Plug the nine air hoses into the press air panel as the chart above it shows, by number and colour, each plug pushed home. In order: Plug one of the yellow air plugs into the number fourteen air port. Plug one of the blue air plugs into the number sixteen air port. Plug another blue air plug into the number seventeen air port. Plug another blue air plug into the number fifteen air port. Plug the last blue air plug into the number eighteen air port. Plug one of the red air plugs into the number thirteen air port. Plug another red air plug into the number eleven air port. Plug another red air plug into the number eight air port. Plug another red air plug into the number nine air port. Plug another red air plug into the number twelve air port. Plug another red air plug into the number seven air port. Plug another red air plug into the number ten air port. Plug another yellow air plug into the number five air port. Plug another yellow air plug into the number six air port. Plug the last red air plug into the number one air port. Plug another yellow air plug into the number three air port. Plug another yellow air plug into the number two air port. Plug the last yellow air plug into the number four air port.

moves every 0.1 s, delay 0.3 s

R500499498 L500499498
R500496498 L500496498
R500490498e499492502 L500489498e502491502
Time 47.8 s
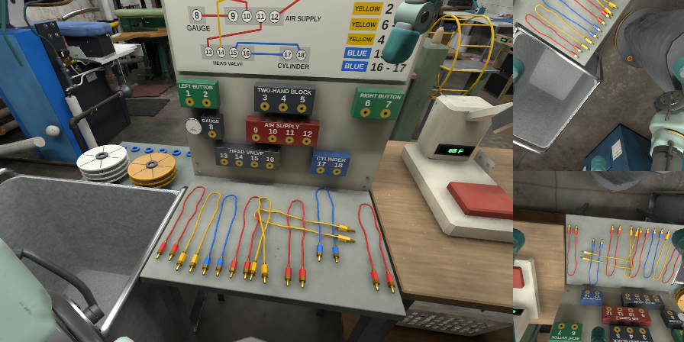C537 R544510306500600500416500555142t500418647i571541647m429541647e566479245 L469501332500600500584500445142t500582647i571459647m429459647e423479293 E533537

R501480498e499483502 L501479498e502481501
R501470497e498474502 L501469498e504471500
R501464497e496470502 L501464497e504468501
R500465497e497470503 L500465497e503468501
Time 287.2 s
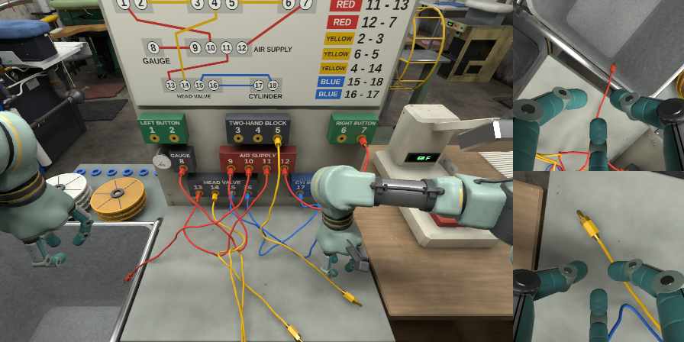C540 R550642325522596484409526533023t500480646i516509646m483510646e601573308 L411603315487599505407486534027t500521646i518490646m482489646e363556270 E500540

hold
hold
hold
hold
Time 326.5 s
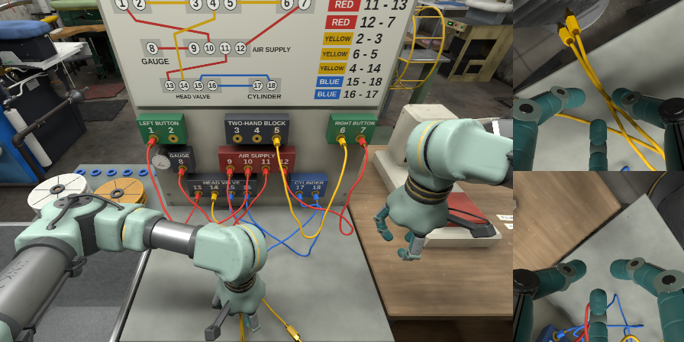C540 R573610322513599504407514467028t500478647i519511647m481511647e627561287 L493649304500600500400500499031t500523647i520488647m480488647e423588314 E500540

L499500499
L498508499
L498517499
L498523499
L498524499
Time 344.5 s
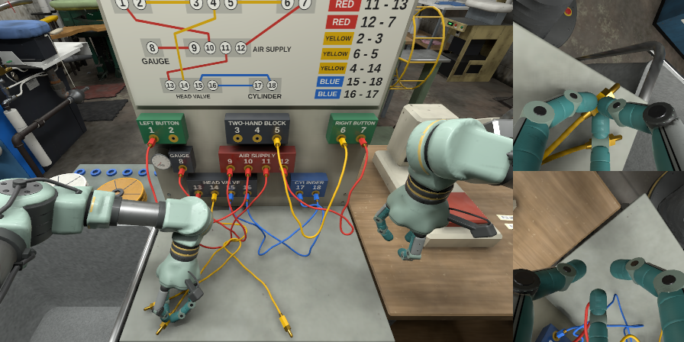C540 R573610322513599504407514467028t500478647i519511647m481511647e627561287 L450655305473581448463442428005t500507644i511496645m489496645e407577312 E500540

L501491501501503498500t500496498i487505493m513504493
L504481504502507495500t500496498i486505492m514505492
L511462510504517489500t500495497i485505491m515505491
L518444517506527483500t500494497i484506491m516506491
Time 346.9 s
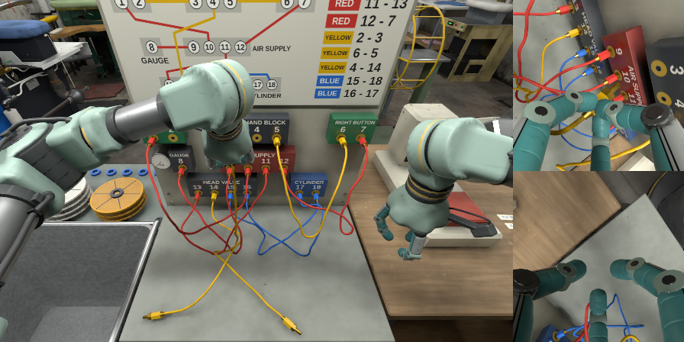C540 R573610322513599504407514467028t500478647i519511647m481511647e627561287 L487585360498584555487445583002t500504642i511497645m489497645e422559320 E500540

L499500503
hold
hold
hold
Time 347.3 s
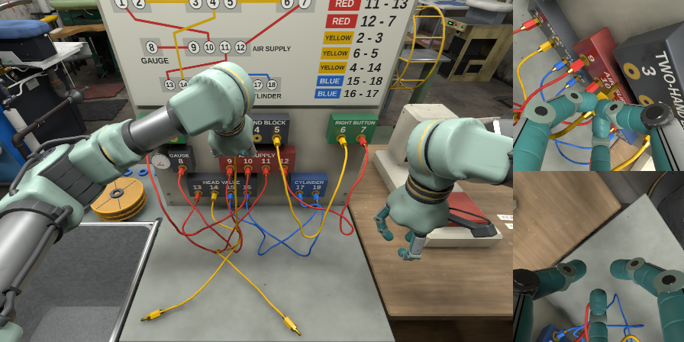C540 R573610322513599504407514467028t500478647i519511647m481511647e627561286 L488586368500580560500440580002t500504642i511497645m489497645e425567320 E500540

hold
hold
hold
hold
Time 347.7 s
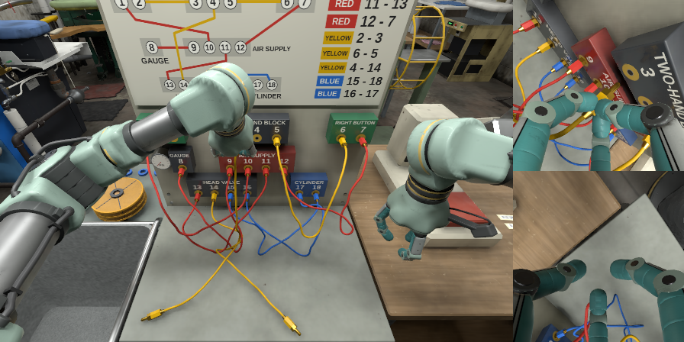C540 R573610322513599504407514467028t500478647i519511647m481511647e627561286 L488587369500580560500440580002t500504642i511497645m489497645e426568320 E500540

hold
hold
hold
L499498504502499500500
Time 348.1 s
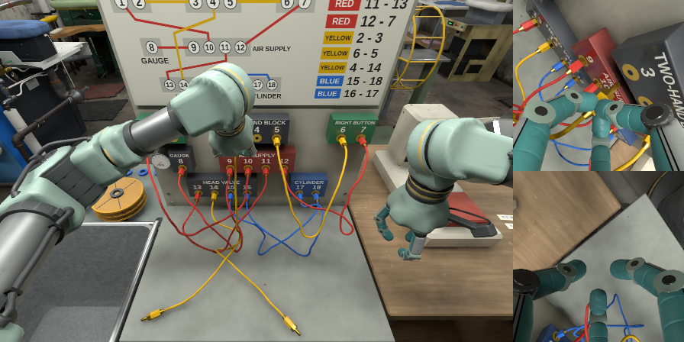C540 R573610322513599504407514467028t500478647i519511647m481511647e627561286 L488587369500580560500440580002t500504642i511497645m489497645e426568320 E500540

L499498509502497500500
L500499513
L500499514
L499498514501499499500
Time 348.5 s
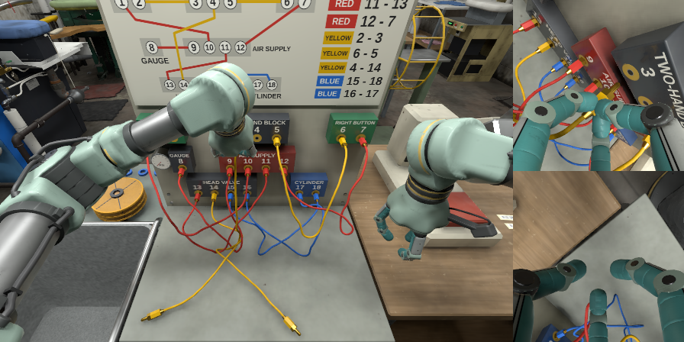C540 R573610322513599504407514467028t500478647i519511647m481511647e627561286 L488587369500580560500440580002t500504642i511497645m489497645e426568320 E500540

L498497515e510511500
L498497514
L498497512501500500500
hold
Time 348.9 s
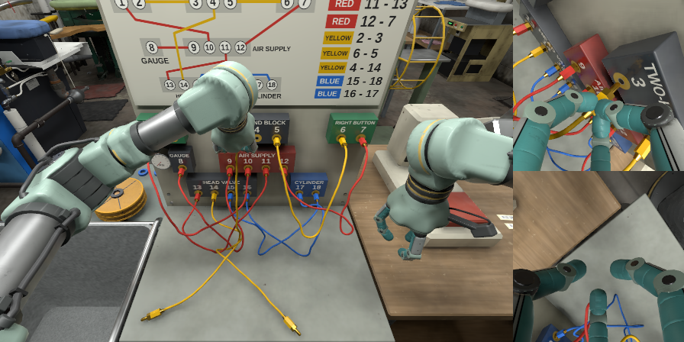C540 R573610322513599504407514467028t500478647i519511647m481511647e627561286 L488587374498579561498439579002t500504642i511497645m489497645e428569320 E500540

hold
hold
hold
hold
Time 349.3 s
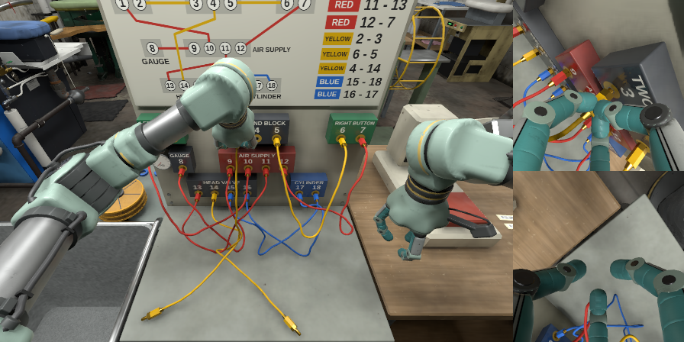C540 R573610322513599504407514467028t500478647i519511647m481511647e627561287 L488587378499579561498439579002t500503642i511496645m489496645e430572321 E500540

hold
L497498501507500500500t500493495i478511484m521511485
L497499501514500500500t500486490i470516474m530516475
L497499500521501500500t500485489i468516473m531517473
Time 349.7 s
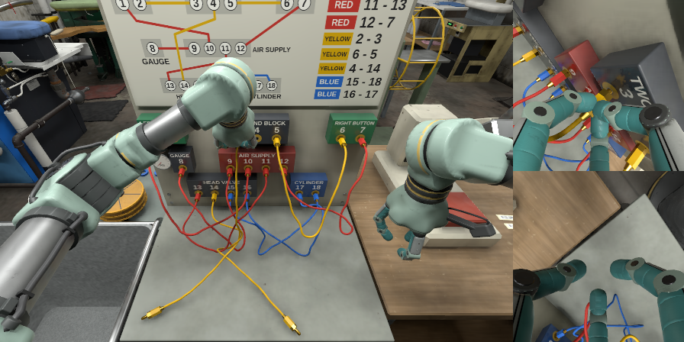C540 R573610322513599504407514467028t500478647i519511647m481511647e626561287 L488587378499579561498439579001t500502641i511496646m489495645e430572321 E500540

L497499500525501500500i468517472
L497498502526501500500t500488491
L497497505524500500500
L497496508
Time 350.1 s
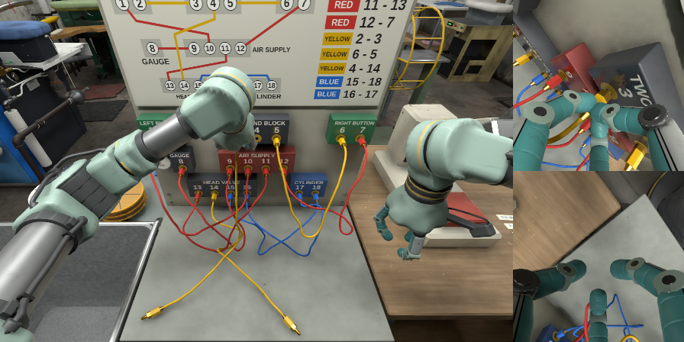C540 R573610322513599504407514467028t500478647i519511647m481511647e626561287 L488587378499573569499431573000t500499639i511495646m489495645e429575320 E500540

L497495511
L497495511503500499500
L497494511500500499500
L496494511
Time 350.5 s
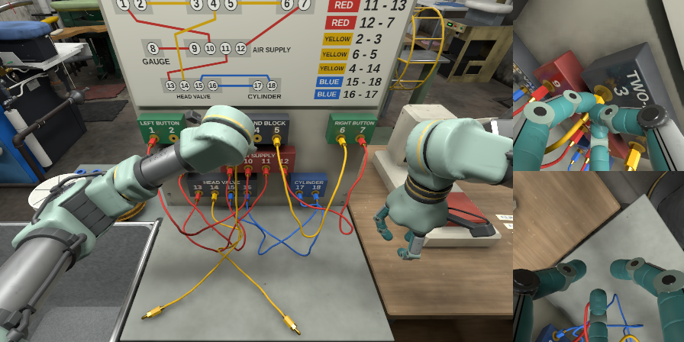C540 R573610323513599504407514467028t500478647i519511647m481511647e627561288 L488587379500555583499417555001t500498639i511495646m489495645e426583318 E500540

L497494511499499500500
Lt500492494
hold
hold
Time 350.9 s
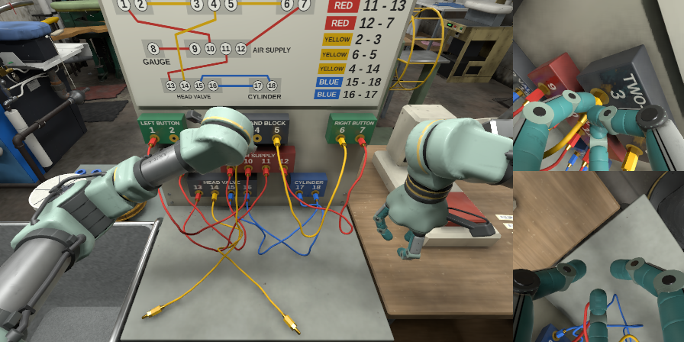C540 R573610323513599505407514467028t500478647i519511647m481511647e627561288 L488587381501555583499417555004t500496637i511494646m489494646e426583318 E500540

Lt500495497m532519472
hold
hold
L498498500m531520472
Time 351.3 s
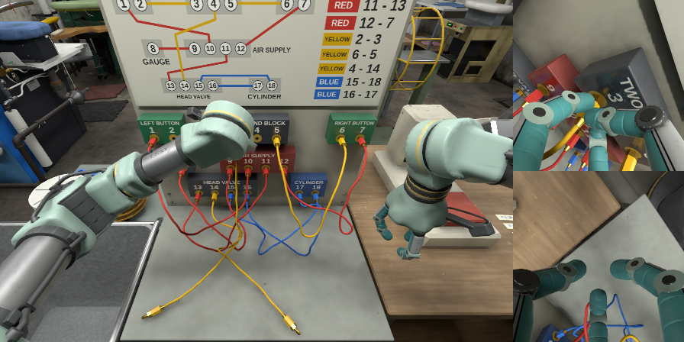C540 R573610323513599504407514467028t500478647i519511647m481511647e626562288 L488586381500557582499418557006t500494635i511493646m489493646e426582318 E500540

L499498496t500503502i477514481m522514482
L499498495t500520508i498502495m502503495
L499497495t500531511i513493500m487493500
L499495492t500526509i516489501m484490501
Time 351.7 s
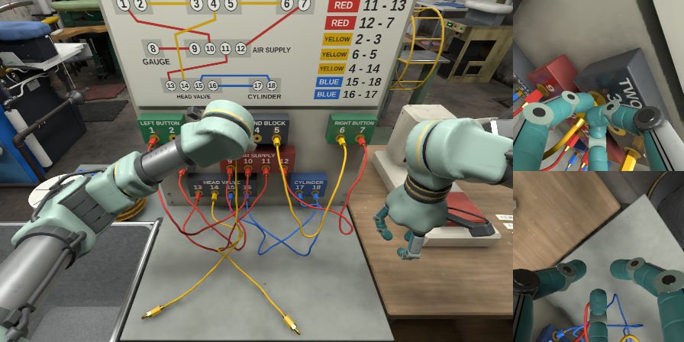C540 R573610323513599504407514467028t500478647i519511647m481511647e626562288 L488586381500557582499418557005t500495636i511493647m489492646e426582318 E500540

L499494485t500516502i515490502m485490502
L497492475499498498500t500514502i507496501m493496501
L495490465497496496500t500509500i502499500e503502500
L490492456492490492500t500503500e500490503
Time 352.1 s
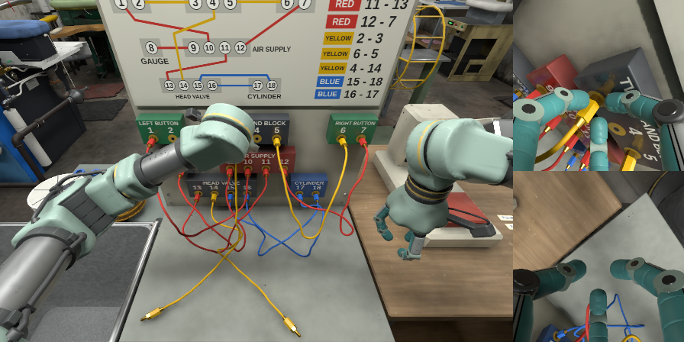C540 R573610322513599504407514467028t500478647i519511647m481511647e627561286 L488586379500556583499417556027t500518644i520489646m480489645e426582316 E500540

L487494452489485488500t500500501m501500500e489467506
L482497450486480485500t500499501e477434508
L475505446482472481500e467406504
L468514440478464478500e465403497
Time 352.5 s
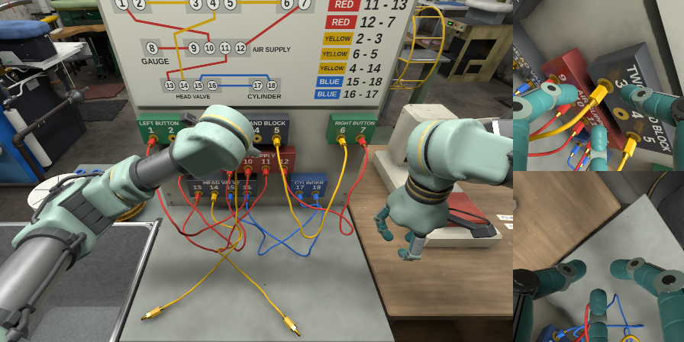C540 R573610322513599504407514467028t500478647i519511647m481511647e627561287 L487584371499558582494418558047t500532646i527485646m473484646e426582317 E500540

L461525437475455477500t500495500i493504500m504503500e471420492
L458535435474449477500i492505500
L458546438474445480500t500495500i496502500
L460554443476443484500t500495500i496502500m504502500
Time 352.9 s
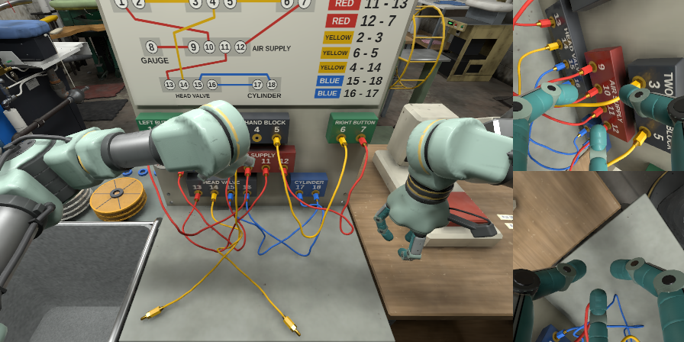C540 R573610322513599504407514467028t500478647i519511647m481511647e627561286 L482585355492570571466432565046t500531647i527485646m474484646e418559319 E500540

L461563448479443490500t500496500i498501500m504502500
L463570453481443495500t500499500i499501500m501500500e489522497
L464575459484446499500t500493498i492505497m508505497e491534498
L466579463486448503500t500499500i499500500m500501500e491545498
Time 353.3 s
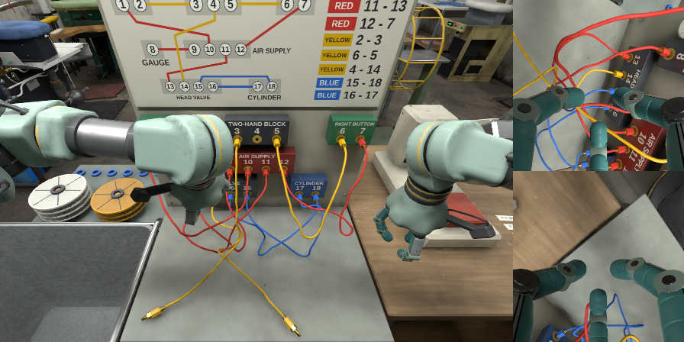C540 R573611322513599504407514467028t500478647i519511647m481511647e627562287 L469599337480589542422460548033t500524647i520488646m478487646e411546316 E500540

L468581468488451506500t500495498i494503498m506504498e495548498
L470583472490454509500t500502501i503498502m498499502e498554497
L473577477492460510500i503498501e501553496
L478566482494468510500t500503501
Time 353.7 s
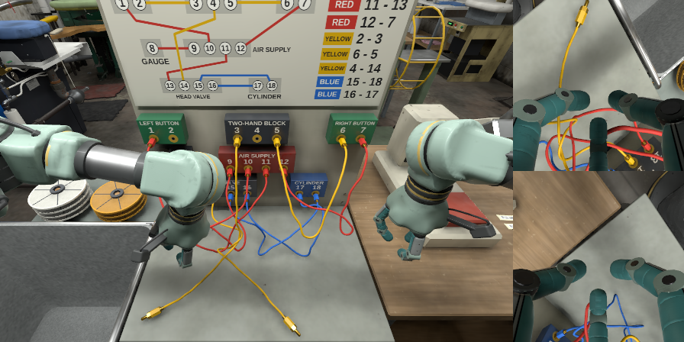C540 R573610322513599504407514467028t500478647i519511647m481511647e627561287 L458621323468594509405468502022t500519646i515491645m483490645e408552315 E500540

L484546487496478508500m499499500
L491526492
L496510496499494502500
hold
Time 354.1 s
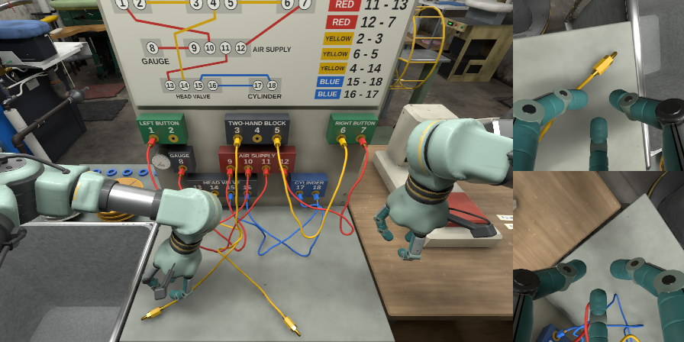C540 R573610322513599504407514467028t500478647i519511647m481511647e627561286 L450645314461591484417457464026t500521646i518489646m482490647e407568314 E500540

hold
hold
L490503495497500505500i500501500m501500500
L482508491494500510500t500496499i495503498m506503498
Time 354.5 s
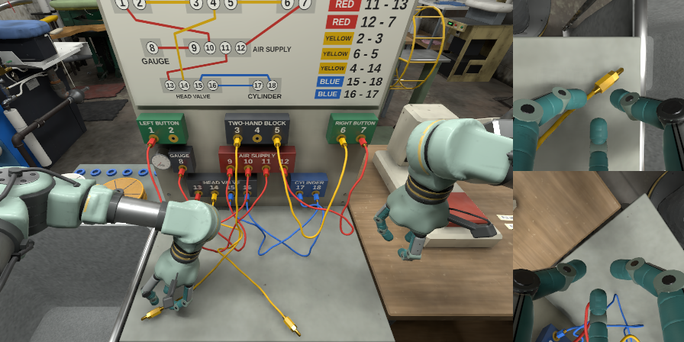C540 R573610322513599504407514467028t500478647i519511647m481511647e627561286 L447652313459588477423453456027t500521646i518489646m482489646e408572313 E500540

L480514489493499511500t500498500i498501500m502501500
L484516492495499509500t500495498i494503497m506504497
L491517494497499505500t500501501i501499501m499499501
L495516497t500501501m498499501
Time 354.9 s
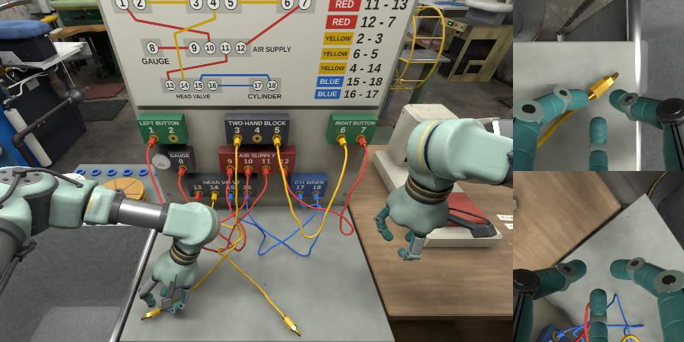C540 R573610322513599504407514467028t500478647i519511647m481511647e627561287 L444653311454585474426448458022t500520646i516491646m484491646e409572314 E500540

L498513498
L499510499
L499507499
hold
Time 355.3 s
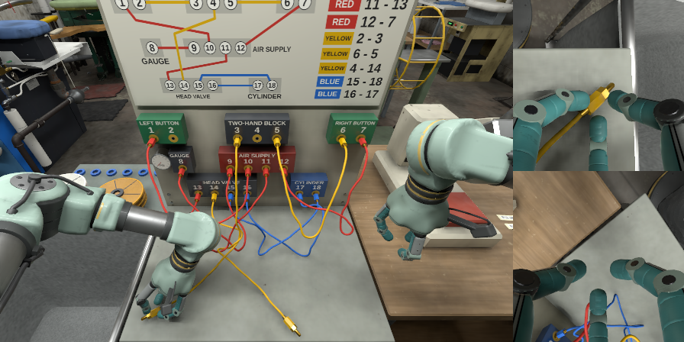C540 R573610322513599504407514467028t500478647i519511647m481511647e627561287 L441658310450581470430442459022t500519647i516490646m484491646e411576314 E500540

hold
Lm499498501
hold
Lt500495500i497500501m503500501
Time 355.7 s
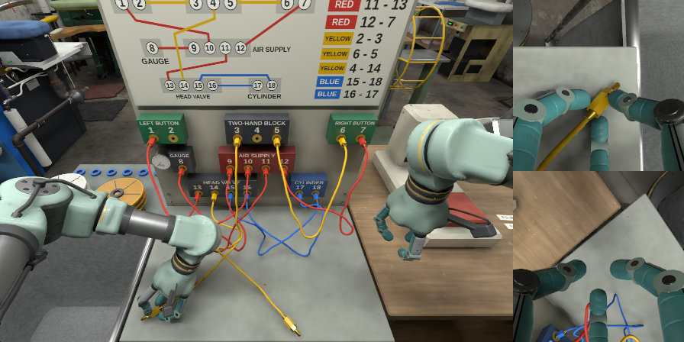C540 R573610322513599504407514467028t500478647i519511647m481511647e627561287 L441660310450581471430442459021t500519647i517492646m484492646e411578314 E500540

hold
Lt500495500i496500501m504500501
Lt500497498i497500499m503500499
Lt500491496i490504495m510504495
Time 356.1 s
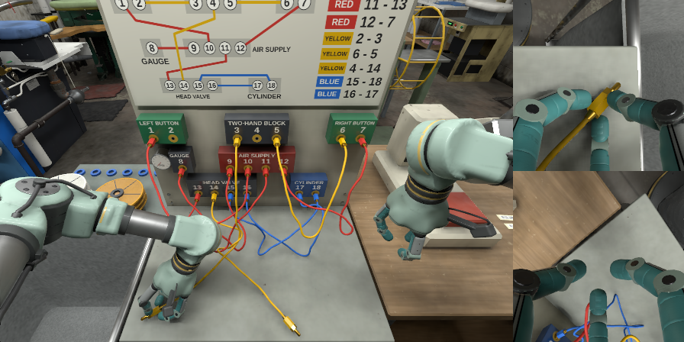C540 R573610322513599504407514467028t500478647i519511647m481511647e627561287 L441661310450581471430442459018t500517647i515493646m485493646e411578314 E500540

Lt500486493i483507490m516508490
Lt500486492i482508489m518508489
hold
L499498498t500487493
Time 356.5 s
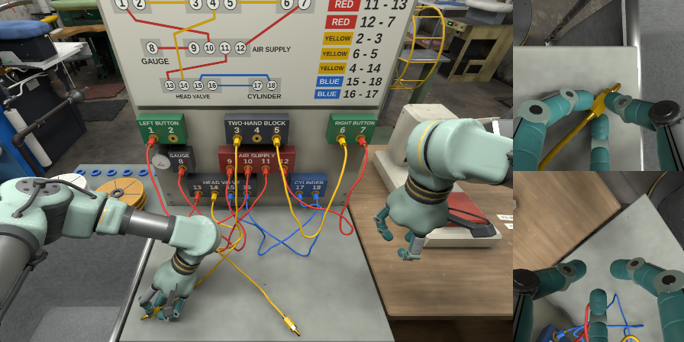C540 R573610322513599504407514467028t500478647i519511647m481511647e627561287 L441661310449581471430442459014t500515646i514494646m486494646e411578314 E500540

L499494498t500489494m518509489
L499489498
L499483499
L499482499t500494498i483505491m519508489
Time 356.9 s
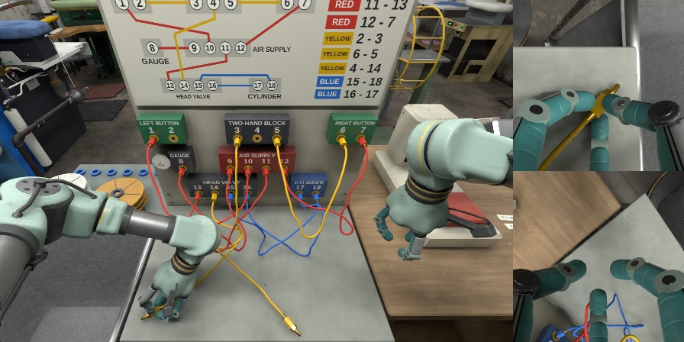C540 R573610322513599504407514467028t500478647i519511647m481511647e627561287 L441660310449581470430441459011t500512645i513495645m487494645e411578314 E500540

Lt500496499i484502492m519508488
Lm520508488
Li483501492
hold
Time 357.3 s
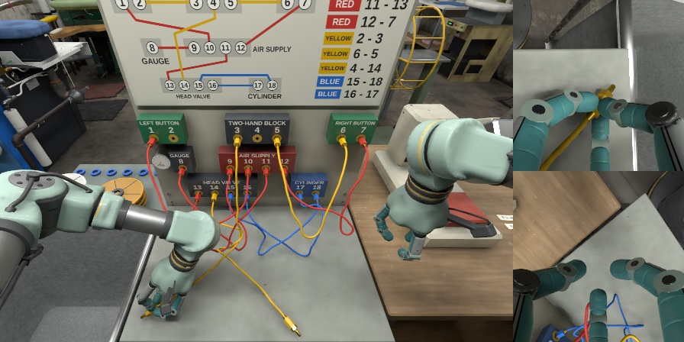C540 R573610322513599504407514467028t500478647i519511647m481511647e627561286 L441656309450581471430442459006t500508643i511498644m487495645e411575314 E500540

Lt500497498
Lt500497499i482501491
hold
L500492500500502499500i481501490m522509486
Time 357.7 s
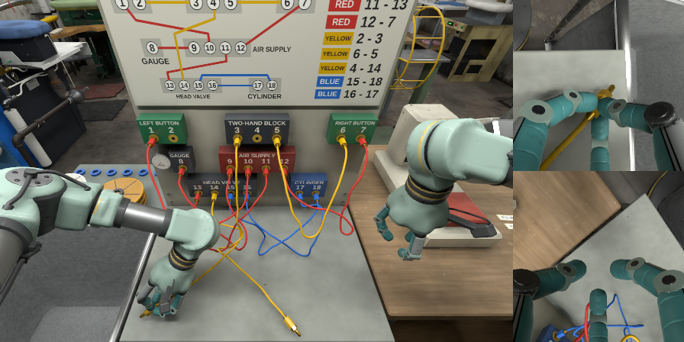C540 R573610322513599504407514467028t500478647i519511647m481511647e627561287 L441655309450581471430442459006t500507643i511497644m487494645e410573314 E500540

L501480502500506497500t500497498e495489500
L501459506499514493500i480501490m521508487e486476498
L502437511499524488500
L502419516499533484500t500498499i480501490
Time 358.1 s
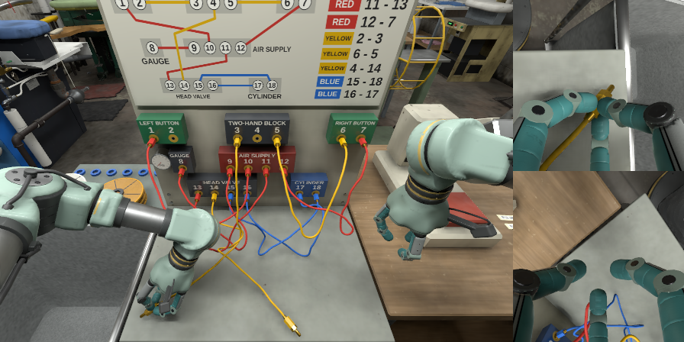C540 R573610322513599504407514467028t500478647i519511647m481511647e627561286 L441655310450581471429442460006t500507643i511496644m487494645e411573314 E500540

L502409521500541482500m521507487
L503406526501548483500i480501489e468448483
L503405532503554484500m522507486e468457479
L504409538505559487500t500499500e473471480
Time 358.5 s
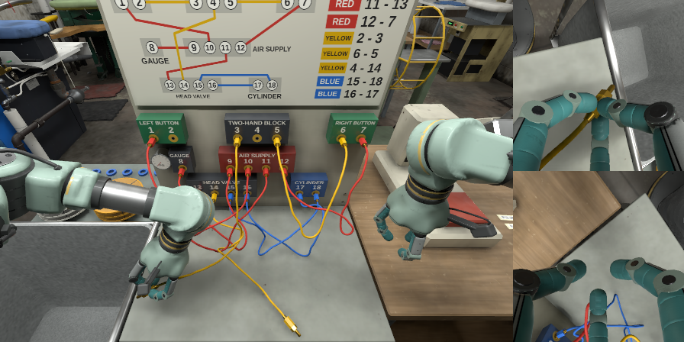C540 R573610322513599504407514467028t500478647i519511647m481511647e627561286 L442637314454587482415451479006t500507643i511496644m487495645e405563313 E500540

L504415544507562491500i480501489e475486482
L504425550510565495500
L504436556513568500500m523507486
L503450561516567505500t499500501
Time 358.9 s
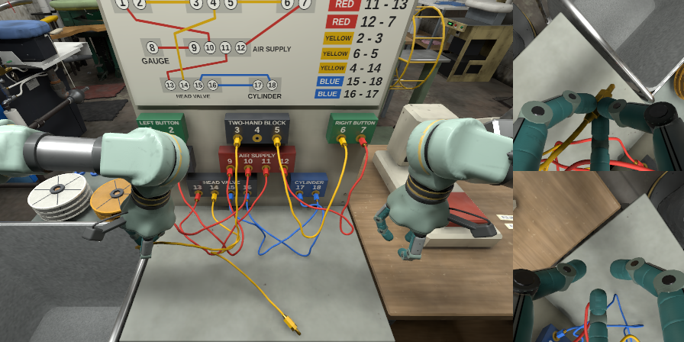C540 R573610322513599504407514467028t500478647i519511647m481511647e627561287 L444609325468594507410467529006t500507643i510495644m487494645e395548308 E500540

L503464563519562509500i480502489
L502477562519555511500m524506485
L502489561518545511500t499501500e516574504
L501498557515535510500t499501500e522570504
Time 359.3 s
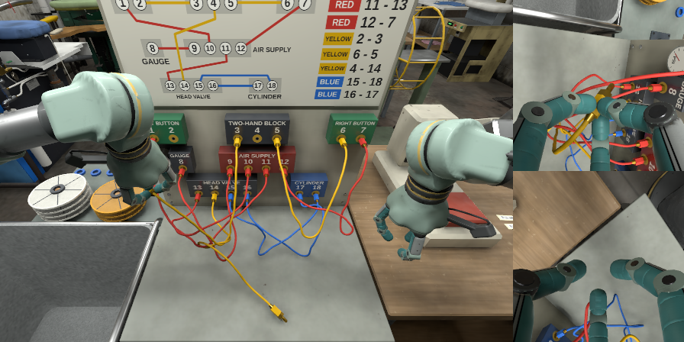C540 R573610322513599504407514467028t500478647i519511647m481511647e627561287 L446590343485592537449461577007t500507643i510495644m486495645e390551304 E500540

L500504547511522507500t499501501
L499506534t499501501m525506485
L499504519503505502500t499501501
L500502508t499501500
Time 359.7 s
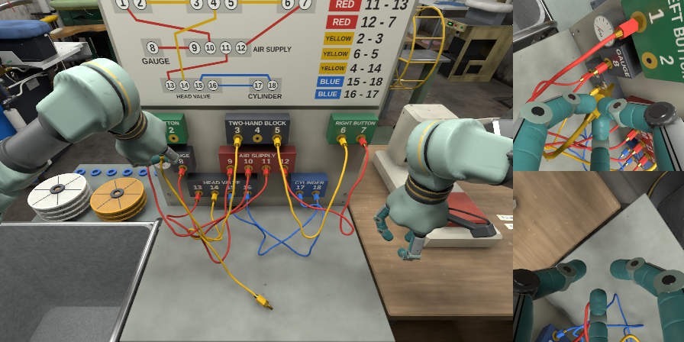C540 R573610322513599504407514467028t500478647i519511647m481511647e627561287 L448585362499582557493443582007t500508643i510495644m486495645e393571305 E500540

Lt499500500m525505484
L501500499501500500500t499500500
L500499499t499500501
Lt499500501m525505485
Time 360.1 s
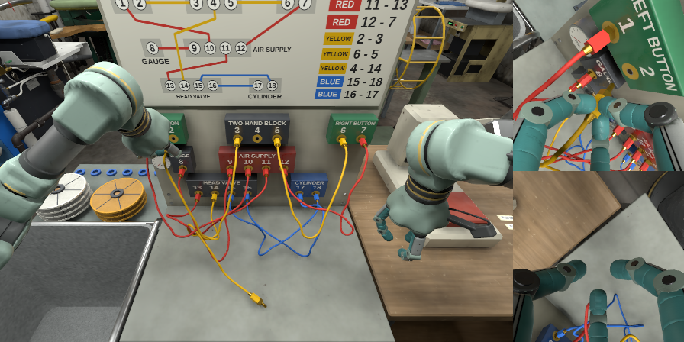C540 R573610322513599504407514467028t500478647i519511647m481511647e627561286 L447587369500580560501440580007t500508643i510495644m486495645e397579305 E500540

Lt499500501
Lt499501500
Lt499501500
L500498498t499501500
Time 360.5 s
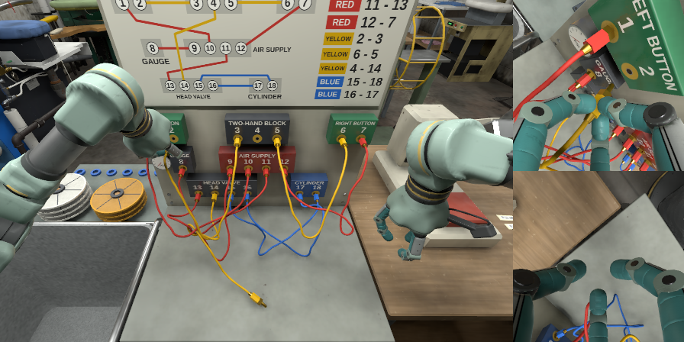C540 R573610322513599504407514467028t500478647i519511647m481511647e627561286 L448587369500580560501440580007t500508644i510495644m487494645e397580305 E500540

Lt499500500
Lt499500500
L500498498t499500500
Lt499500501
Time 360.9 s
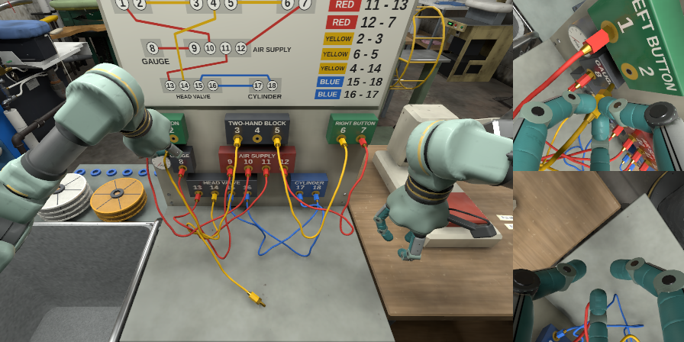C540 R573610322513599504407514467028t500478647i519511647m481511647e627561286 L448587369500580560501440580007t500508643i510495644m487494645e397580305 E500540

Lt499500501
Lt499500500
Lt499500500
Lt499500500
Lt499500500
L500499499501500500500t499500500
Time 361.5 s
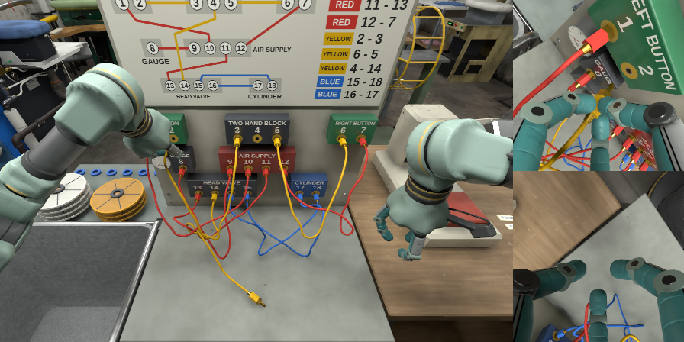C540 R573610322513599504407514467028t500478647i519511647m481511647e627561286 L448587369500580560501440580007t500508644i510495644m487494645e397580305 E500540

L499501499510502500500t499500500
L497503500521504500500t499500500
L496503502524505500500t499500501
L495501505520503500500t499500500e506546482
L496499509512502500500t499500500
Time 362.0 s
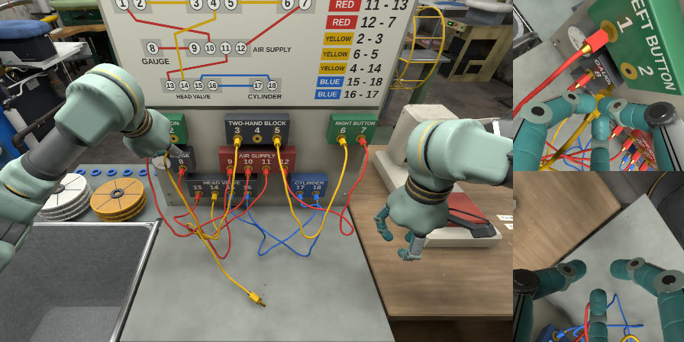C540 R573610322513599504407514467028t500478647i519511647m481511647e627561286 L448587369500579561501439579007t500508643i510495644m487494645e397581305 E500540

L498499512t499500500
L500499513t499500500
L500498513t499500500
L500497511t499500500
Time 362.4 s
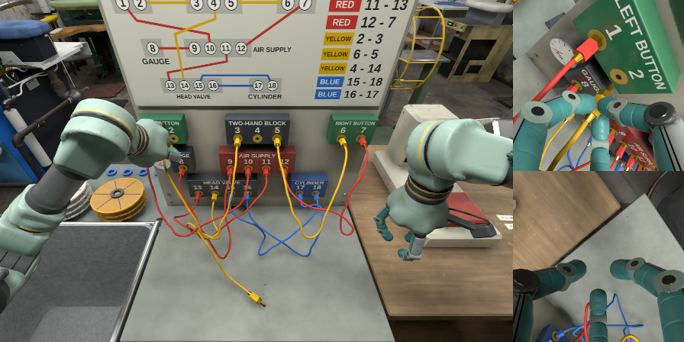C540 R573610322513599504407514467028t500478647i519511647m481511647e627561287 L447588372503564577504423564007t500508643i510495644m487494645e398594300 E500540

L499497509t499500501
L499498506t499501501
L499499505t499500500i480503489m524505485
L499499503t499500500
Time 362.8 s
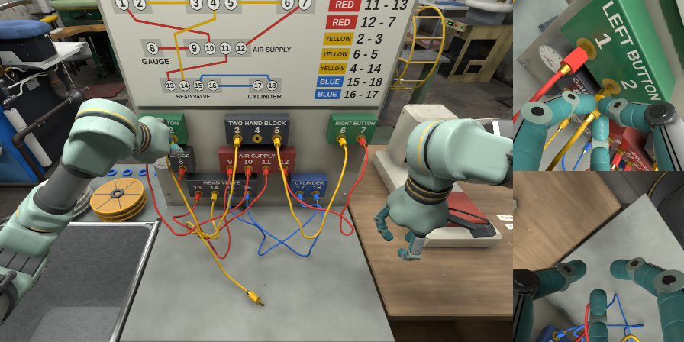C540 R573610322513599504407514467028t500478647i519511647m481511647e627561287 L447588376504563578504422563007t500508643i510494644m487494645e400596300 E500540

Lt499500500
Lt499500500
Lt499500500
Lt499498499i476506485m530510479
